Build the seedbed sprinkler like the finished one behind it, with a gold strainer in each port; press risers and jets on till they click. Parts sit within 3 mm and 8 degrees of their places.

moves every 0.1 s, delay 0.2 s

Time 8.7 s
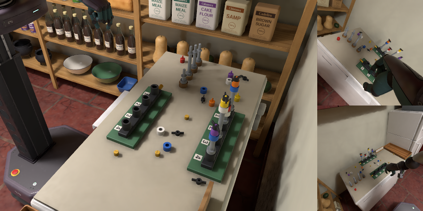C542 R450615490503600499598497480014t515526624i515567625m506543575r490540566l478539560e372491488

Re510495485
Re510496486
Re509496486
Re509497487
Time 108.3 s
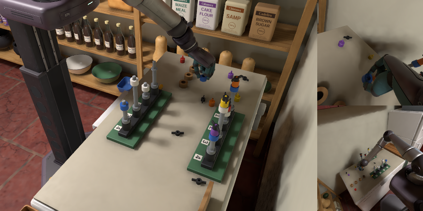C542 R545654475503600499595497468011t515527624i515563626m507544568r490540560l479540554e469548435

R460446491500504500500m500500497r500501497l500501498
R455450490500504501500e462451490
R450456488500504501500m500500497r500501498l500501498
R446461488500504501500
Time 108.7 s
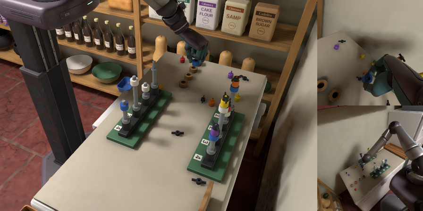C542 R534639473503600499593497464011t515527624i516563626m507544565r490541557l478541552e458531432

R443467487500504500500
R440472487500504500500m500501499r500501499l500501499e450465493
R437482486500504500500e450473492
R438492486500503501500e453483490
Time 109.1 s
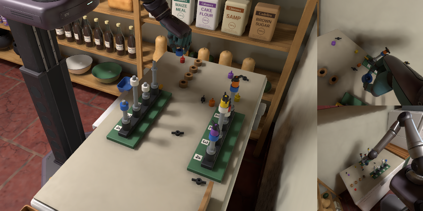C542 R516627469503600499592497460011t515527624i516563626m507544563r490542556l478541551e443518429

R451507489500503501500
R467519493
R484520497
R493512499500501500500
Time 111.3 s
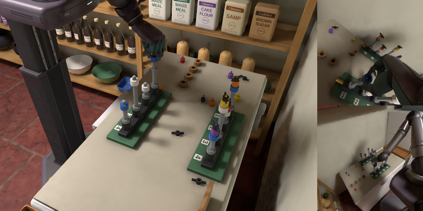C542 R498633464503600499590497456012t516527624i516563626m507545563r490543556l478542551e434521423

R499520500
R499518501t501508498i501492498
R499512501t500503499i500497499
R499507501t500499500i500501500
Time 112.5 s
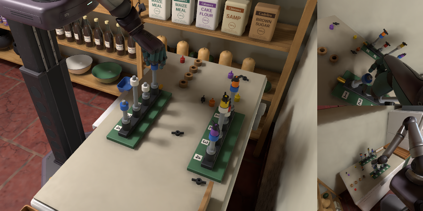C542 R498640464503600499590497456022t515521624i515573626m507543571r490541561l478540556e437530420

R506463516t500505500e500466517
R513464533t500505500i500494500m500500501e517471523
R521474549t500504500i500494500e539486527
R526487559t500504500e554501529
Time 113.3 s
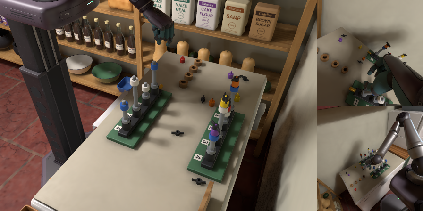C542 R509628488503600499590497456008t515529624i516562625m506543574r490540566l479539560e455522434

R526518563i500502501m500500501r500500501e556532545
R526523562e552534547
R525528559e547538550
R525532557l500499500e541538549
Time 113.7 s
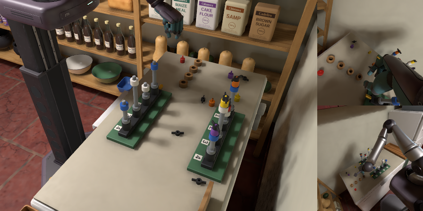C542 R518634508502600499590497456008t515531624i515563626m506544575r490540566l479540560e474532448

R523538553e535541548
R521544549e530545548
R517552541e524547543
R513557533e518549538
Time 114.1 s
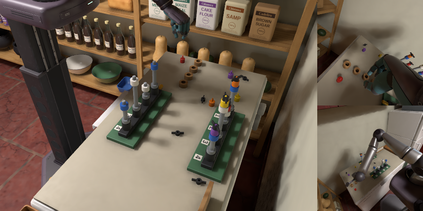C542 R527645526502600499590497456007t515531624i516563626m506544575r490540566l479539560e487546464

R508556521
R504550511
R501532504
R499517501
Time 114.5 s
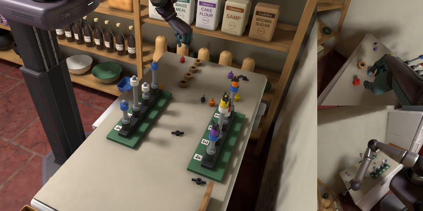C542 R531664535502600498590497456007t515531624i516563626m506544575r490540566l479539560e492560475

hold
hold
hold
R498505498
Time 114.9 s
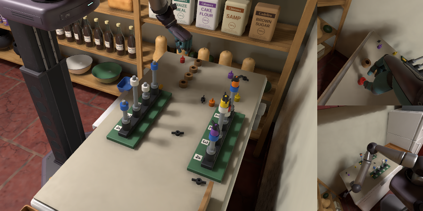C542 R531668536503600499590497456007t515531624i516563626m506544575r490540566l479539560e492563477

R498510497
R498514497
R499514499t499505500i500494500
R499511500
Rt500505500i501494500
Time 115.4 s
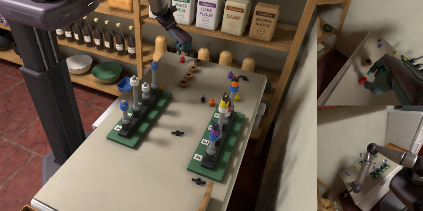C542 R531672535503600499590497456006t515531624i516562626m506544575r490540566l479539560e492566477

Rt500505500i501494500
Rt500505500i501494500
Rt500505500i500494499
R498498499t501503499i501495498m500500499r500500499
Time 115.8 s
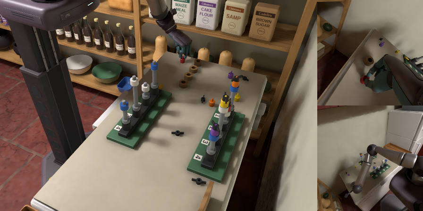C542 R531674535503600499590497456000t515537625i516555627m506544575r490540566l479539560e492567478

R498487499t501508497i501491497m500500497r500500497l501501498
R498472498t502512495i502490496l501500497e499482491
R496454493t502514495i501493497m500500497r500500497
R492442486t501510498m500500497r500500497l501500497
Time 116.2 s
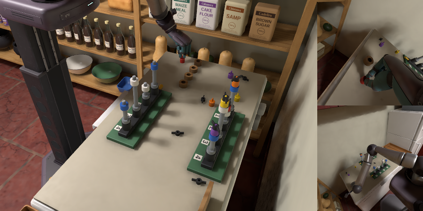C542 R531671535503600499590497456000t515538624i517548625m506544572r490540564l479539558e492565477

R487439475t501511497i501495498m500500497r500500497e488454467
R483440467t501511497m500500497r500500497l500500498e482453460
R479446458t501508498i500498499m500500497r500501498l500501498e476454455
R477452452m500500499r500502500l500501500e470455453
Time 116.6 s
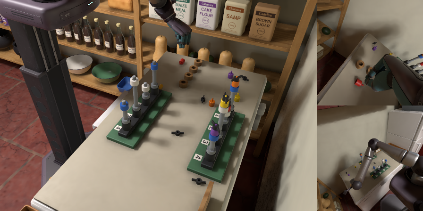C542 R528652529503600499590497456000t514538625i517548624m506544569r490540561l479539555e489550467

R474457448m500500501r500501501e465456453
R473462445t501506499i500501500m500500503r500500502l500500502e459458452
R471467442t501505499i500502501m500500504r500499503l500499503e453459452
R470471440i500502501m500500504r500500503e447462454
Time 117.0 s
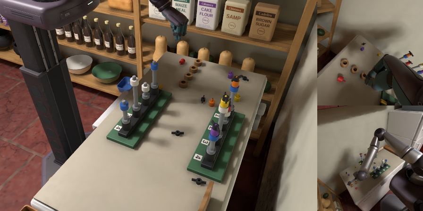C542 R521639515503600499590497456000t514538625i517548624m506544568r490541561l479540555e478536452

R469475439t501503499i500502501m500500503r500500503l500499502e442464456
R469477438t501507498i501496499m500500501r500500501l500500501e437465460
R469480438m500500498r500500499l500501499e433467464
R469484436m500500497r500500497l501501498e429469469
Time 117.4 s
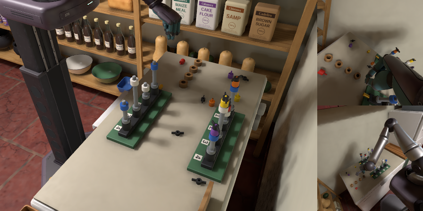C542 R512629495503600499590497456000t515539625i517552626m506544573r490540564l479539558e460524437

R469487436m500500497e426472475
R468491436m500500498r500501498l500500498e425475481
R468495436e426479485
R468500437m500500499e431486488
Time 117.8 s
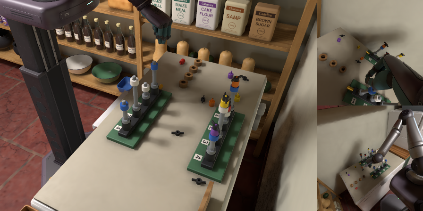C542 R503624475503600499590497456000t515540625i518551626m506544570r490540562l479540556e436514428

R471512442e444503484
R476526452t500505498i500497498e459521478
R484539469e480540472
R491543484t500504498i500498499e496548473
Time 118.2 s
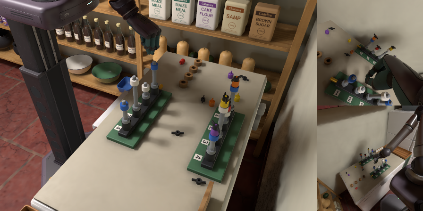C542 R492627453503600499590497456000t515540625i518551626m506544568r490541561l478540555e416513423

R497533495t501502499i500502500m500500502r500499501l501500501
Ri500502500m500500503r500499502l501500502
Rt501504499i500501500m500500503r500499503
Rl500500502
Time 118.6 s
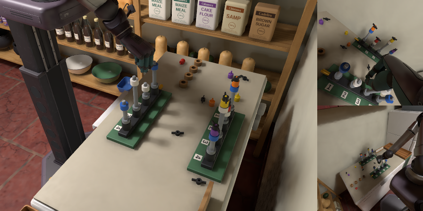C542 R490638448503600499590497456000t514538624i517550625m506544569r491541562l479540556e416526416

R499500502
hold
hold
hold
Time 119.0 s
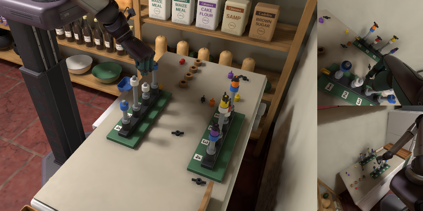C542 R490639449503600499590497456000t514538625i518549625m506544572r491540564l479540558e416526416

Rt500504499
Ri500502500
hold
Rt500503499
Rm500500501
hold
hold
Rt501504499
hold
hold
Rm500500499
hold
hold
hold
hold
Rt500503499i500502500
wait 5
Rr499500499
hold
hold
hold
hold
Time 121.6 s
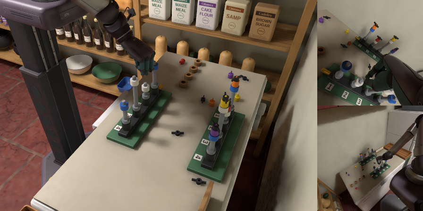C542 R490639449503600499590497456000t514538624i518550625m506544572r490540563l478540557e416526416

Rl500500499
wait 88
R501488505
R504478511t501502499i500504501r500500501l501500501
R512470526t500496499i499510501m500500501r500500502e518473517
R519471540t500491499i498515501m500500502l500500502e532478518
R525477553t500490500i499515501m500500503r500500502e548489517
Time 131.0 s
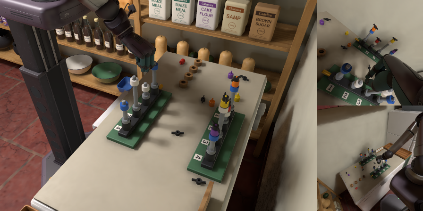C542 R492632453503600499590497456000t514537624i518553626m506544572r490540565l479540558e418521419

R528485558i499510499m500500502e557498517
R529493561503499499500t500497500i499504499l501499501e558509515
R530499561506498499500t501500500e554518512
R529504561510496498500e547526507
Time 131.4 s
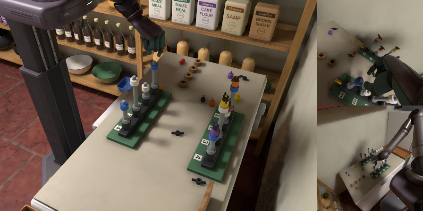C542 R502627471503600500590497456011t514528624i516565626m506544574r490540566l479539560e434519424

R528509560513495497500t500501501i499500500e541533504
R528514558515494495500e537540502
R528518557516494495500t500501500e534546501
R527522556516494495500e533552502
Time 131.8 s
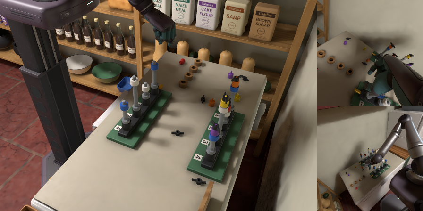C542 R510630489505599512592500461010t515529624i515565626m506544574r490540566l479539560e449528426

R526527554516494495500e530559502
R525532552516494494500
R523537549516494494500
R521544545516494493500t500501500
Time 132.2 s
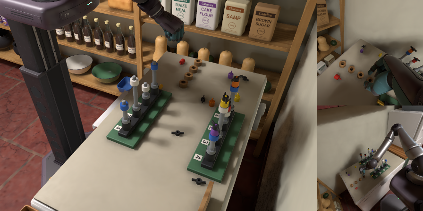C542 R521639510510594532595501468009t515530624i515565626m506544574r490540566l479539560e460546427

R519550539516494493500e505580503
R515557531516495493500e493588502
R511560523515495493500e481590502
R505558514513496494500
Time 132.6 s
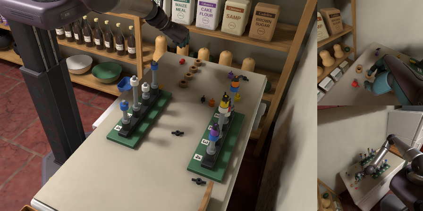C542 R527653522513587547596500474008t515531624i515565626m506544574r490540566l479539560e463571429

R501551507511497495500
R499534502507498496500
R498518499
R499505499
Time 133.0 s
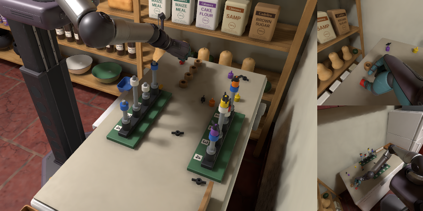C542 R529670527515579559597498477008t515531624i515565626m506544574r490540566l479539560e456594430

hold
R499500499500500500500
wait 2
R499499500e504495500
Re512486502
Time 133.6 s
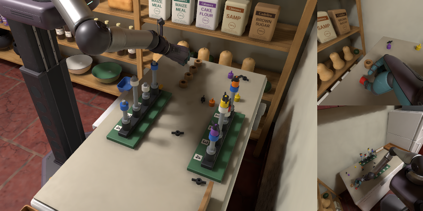C542 R529672526516579560597497478008t515531624i515565626m506544574r490540566l479539560e454596430

Re519478504
R499499500e523472506
R498499500500502500500e523473508
R496500499500507500500e518482508
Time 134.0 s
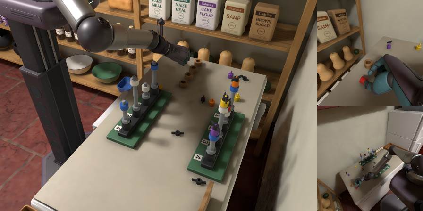C542 R529672526516579560597497478008t515531624i515565626m506544574r490540566l479539560e459590431

R494502499500513500500
R494508500500517500500
R495513500500517500500
R497518500500512500500
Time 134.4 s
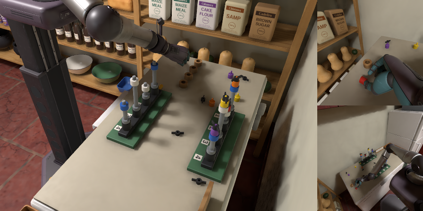C542 R528672526521579558595497470008t515531624i515565626m506544574r490540566l479539560e463588434

R498517500t500503500i500496500
R499513500
R499507500t500503500i501495500
R499503499t500503500i501495500
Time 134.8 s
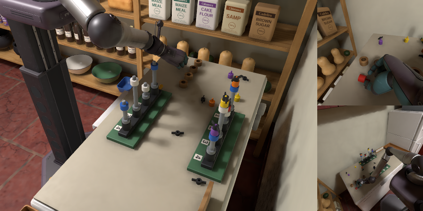C542 R528677526528579555590497457006t515532624i515563626m506544574r490540566l479539560e462595436

Rt500503500i501495500
Rt500503500i500495500
R499497500499500500500t500503500i500495500
R499489501496500501500t500503500i501495499
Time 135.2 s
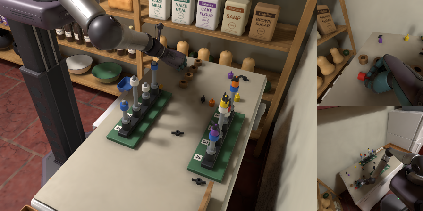C542 R528679526528579555590497457000t515536624i516557626m506544574r490540566l479539560e462595436

R500480502492500503500t500501500i500498499
R500475502487500506500t500504499i501495498m500500499r500500499l500500499
R500474503482501509500t501509497i501491497m500500497r500500497l500500497e536455520
R500477503479501510500t502510496i502489496l501500497
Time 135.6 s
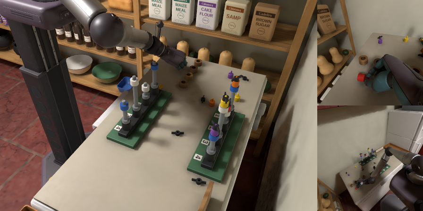C542 R528675526526583549590497457000t515537625i516555626m506544574r490540566l479539560e467589438

R500480504478501511500m500500497r500500497
R501485505478500510500m500500497r500500497l501501497
R501488506478500510500t501510497m500500497
R502492506478501510500i501491497m500500497r500500497
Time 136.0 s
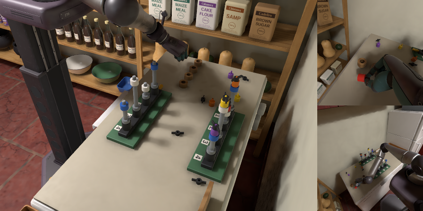C542 R528669526518594531590497457000t515537624i517553625m506544571r490540563l479539557e479575448

R502494507478501511500m500500497r500501497l500500498e524484546
R502496509478501511500e521488546
R503498509478501511500t502510497m500500497r500501497l500500498e518495547
R503500509478501510500
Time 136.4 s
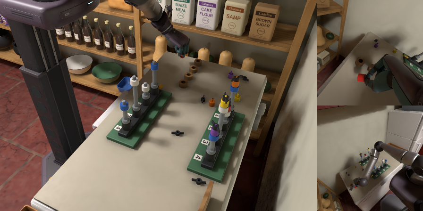C542 R529667528506600507590497457000t515537624i516553626m506544567r490540559l479540554e487568462

R503502509478501510500m500500497r500501498l500501498
R502504508478500510500
R501506507478500510500
R501506506478500510500m500501499r500502499l500501499
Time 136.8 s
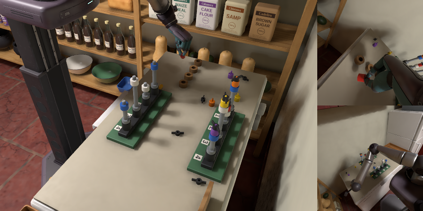C542 R530667530493597479590497457000t515538624i516553626m506544564r490541557l478541551e492568478

R501507506478501510500
R501507505478501510500
R501508504478501510500
R501508504478501510500
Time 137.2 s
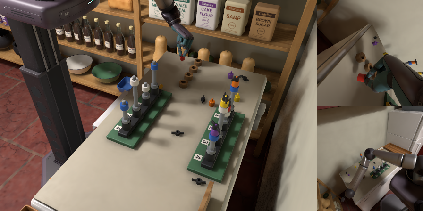C542 R530669531483589458590497457000t515538624i516553626m506545563r490543556l478541551e493572494

R500508503479501510500
R500509503480501509500
R499509502483500508500
R499507501488500505500
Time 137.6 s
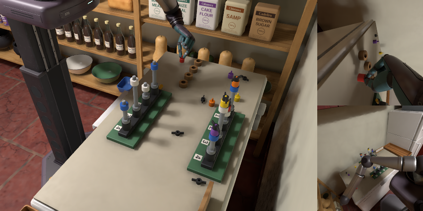C542 R530672531473574439590497457000t515538624i516553626m506545563r490543556l478541550e491579510

R499505500
R499503499
R499502499t502507498i501494498
Rt500502500i500499500
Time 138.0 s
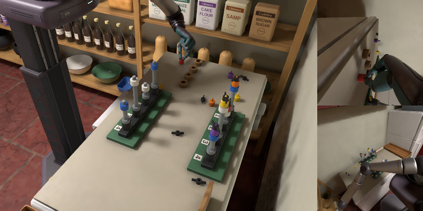C542 R530674532468564430590497457000t515538624i516553626m506545563r490543556l478541550e488584517

Rt500498500i500502500
Rt500496500i500503500
Rt500493499i499508499m500500501r500500501l500500501
Rt500491500i498511499m500498504r500498504l500499503
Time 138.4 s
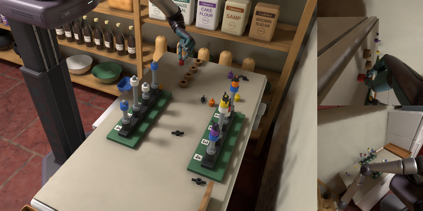C542 R530674531469564429590497457000t515536624i516555626m506545563r490543556l478541550e488584517

Rt500495500i499508500m500499507r500499503l501497504
Rm500499504r500498506l500499504
Rm500500503r500499505l500499503
Rm500500502l500500502
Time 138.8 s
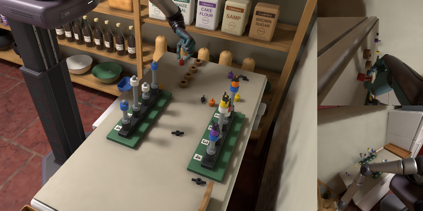C542 R530674531469564429590497457011t515528624i515565625m507543568r490542559l478539554e488584517

Rl501500502
Rm500500502r500500502
Rm500500502l501500502
Rm500500502r500500502l500500502
Rm500500502
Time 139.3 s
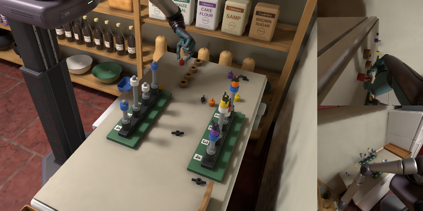C542 R530674531469564429590497457010t515528624i515565626m507543573r490540566l479539559e488584517

Rm500500502l500500501
hold
Rm499501502
hold
R498499499
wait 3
R498489499501500499500
R498480499503500499500
R498476499508500496500
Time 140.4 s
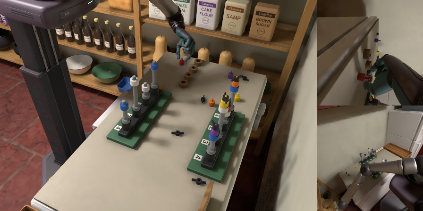C542 R530674531469564430590497457011t515528624i515565626m506544575r490540566l479539559e488584517

R498480498514500493500i500499500e512476466
R498485497518500491500t500504500i500495499m500500499r500500499
R498488497520500490500t500502501i500498500m501500500r499500500
R497488497520500491500t500503500i500496499m500500499
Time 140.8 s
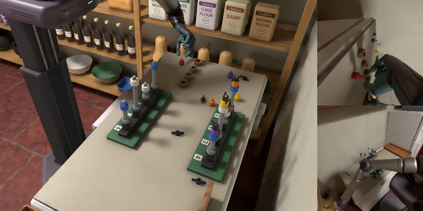C542 R530668531472572436590497457011t515528624i515565626m506544575r490540566l479539559e492576507

R497489497520499490500t500499500i500501500m500500501r500500501
R497489496521500490500t500500499
R496490496521499490500t500499500
R496493495521500491500
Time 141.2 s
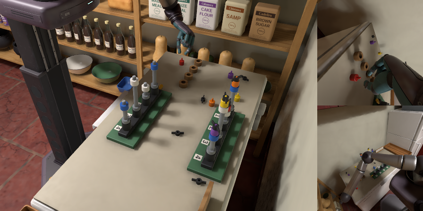C542 R530665531483588456590496457007t515531624i516562625m506544575r490540566l479539559e494569493

R496498495520500491500m500500499e495495458
R497502495520500491500e493503459
R497506496520500490500e491507459
R496508497519499491500e491508465
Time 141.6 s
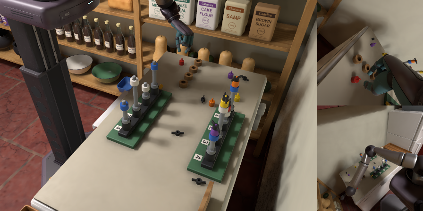C542 R530664530491597475590497456008t515530624i516563625m506544575r490540566l479539559e492566479

R496510497517499492500
hold
R498504499506500497500
hold
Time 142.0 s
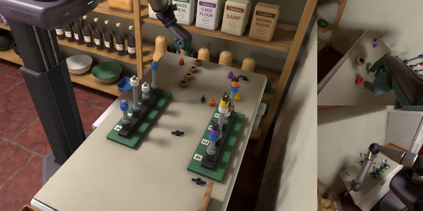C542 R530667530501600495590497456008t515530624i516563625m506544574r490540566l479539559e490568468

hold
hold
hold
R499505499
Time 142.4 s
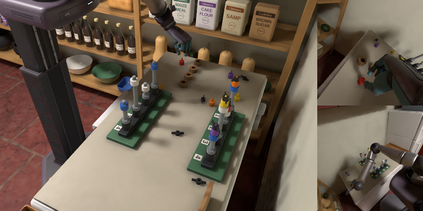C542 R530668530503600499590497456008t515530624i516563625m506544574r490540566l479539559e489569468

R499511498
R499515498
R499515498t500505500i500496500
R499510499
R498506500t500505500i500496500
